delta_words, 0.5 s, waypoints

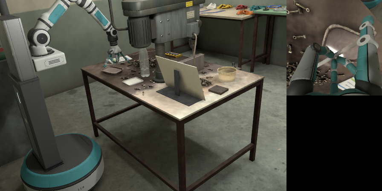R -275 648 2028, 0 100 0, -29 0 96, 12, tips 0 -13 132, 101 -33 139, 8 11 133, -9 11 133, -97 -32 142. Base. Camera 728, -4 42 91, 100 9 0

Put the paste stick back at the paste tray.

R left 1 down 10 away 1 tipaway 0 close 12t500503497i502499499m499497497r501498499l496499497 B500500500
